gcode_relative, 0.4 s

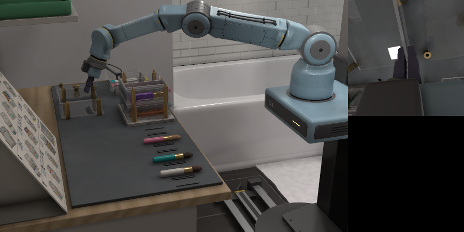R 801 -260 56, 41 0 -91, -1 -100 0, 3. Base. Camera 967 1447 665, -25 -89 -39, -96 28 -1

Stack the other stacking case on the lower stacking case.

G91 G1 X0.0 Y-0.2 Z30.1 A0.0 B0.0 C0.0 S0.0
